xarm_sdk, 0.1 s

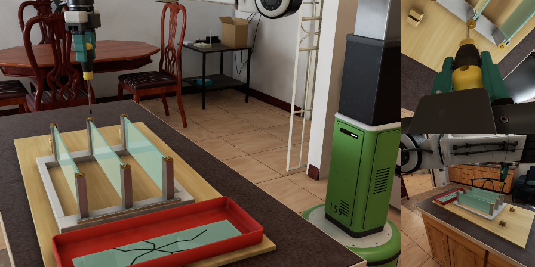R 866 -124 315, -1 1 -100, 68 73 0, 32. Base. Camera 1110 1123 551, -40 -85 -35, -90 43 1
arm.set_servo_cartesian([866.5, -124.3, 315.3, -179.9, -0.8, 137.0])
arm.set_gripper_position(285)
base.move(0.0, 0.0, 0.0)

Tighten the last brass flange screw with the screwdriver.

arm.set_servo_cartesian([871.2, -117.8, 311.8, -179.9, -0.7, 137.0])
arm.set_gripper_position(198)
